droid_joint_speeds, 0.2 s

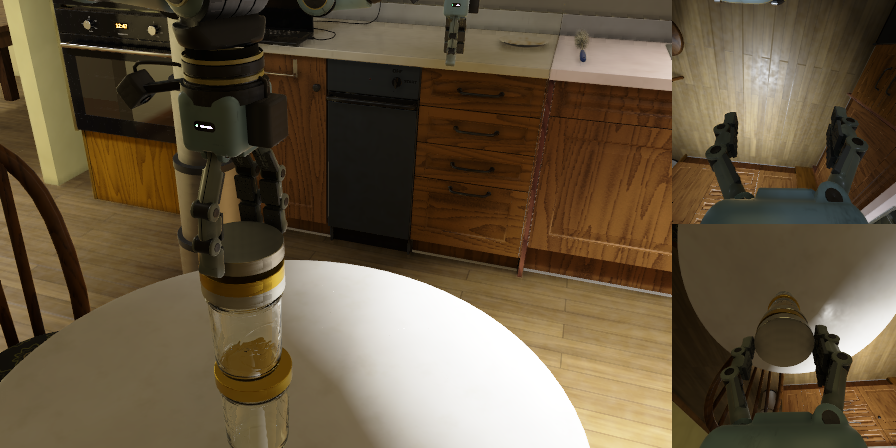R joints 24 62 51 55 -91 -23, 368 -741 242, 1 0 -100, 18 98 0, 73. L joints 26 0 88 0 -114 0, 501 241 187, 0 0 -100, 0 100 0, 104. Torso joints 556. Camera 560 -1206 527, -19 86 -47, 98 22 1

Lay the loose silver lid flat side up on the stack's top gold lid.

[0.09, -0.07, -0.12, -0.11, 0.03, -0.07, 0.35, 0.00, 0.00, 0.00, 0.00, 0.00, 0.00, 0.00, 0.000]
